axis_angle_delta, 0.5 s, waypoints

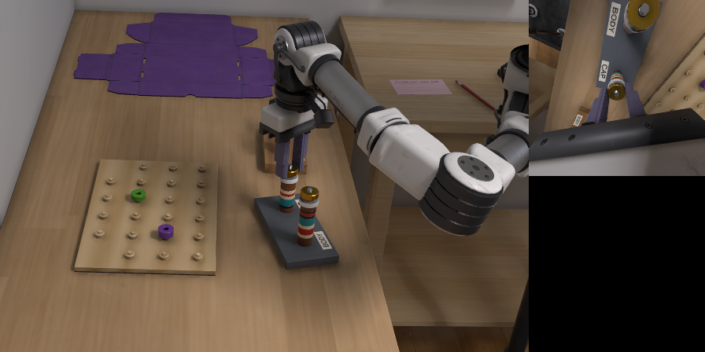R 639 71 104, -1 0 -100, 64 77 -1, 28. Base. Camera 570 1344 866, 7 -85 -52, -99 -12 6

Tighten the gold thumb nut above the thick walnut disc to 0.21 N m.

position: 0.0 0.0 0.0; rotation: 0.00 0.00 1.00 12.0; gripper: 3.8
